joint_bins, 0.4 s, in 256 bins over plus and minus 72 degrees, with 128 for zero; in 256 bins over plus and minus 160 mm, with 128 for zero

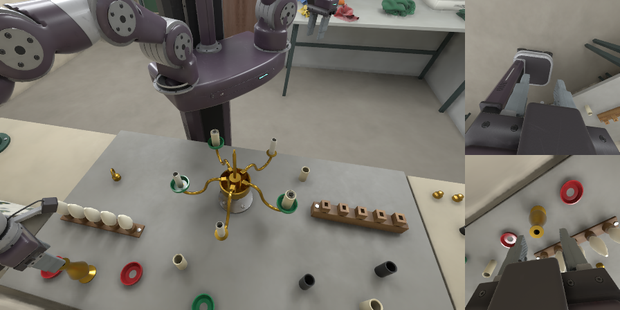R joints 69 54 21 62 0 44 0, 237 -657 154, 0 1 -100, -93 -36 0, 55. L joints 87 -14 28 129 0 37 0, 72 411 330, 0 0 -100, 100 -5 0, 42. Torso joints 823. Base. Camera 612 -390 670, -53 37 -76, 60 80 -3

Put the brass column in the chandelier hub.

127 129 128 128 128 127 128 150 128 128 128 128 128 128 128 115 128 128 128 128
